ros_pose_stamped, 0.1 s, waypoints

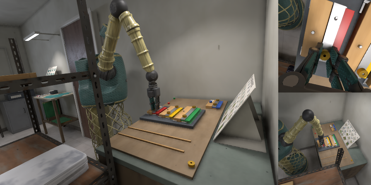R 492 -419 82, 0 1 -100, 88 -48 0, 21. Camera 563 -1425 404, -17 97 -19, 98 15 -12
pose: {position: {x: 0.4921, y: -0.4188, z: 0.0822}, orientation: {x: -0.860, y: -0.510, z: -0.003, w: 0.002}}
gripper: {position: 0.0206}

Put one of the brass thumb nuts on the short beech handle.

pose: {position: {x: 0.4922, y: -0.4192, z: 0.0806}, orientation: {x: -0.860, y: -0.510, z: -0.004, w: 0.002}}
gripper: {position: 0.0000}
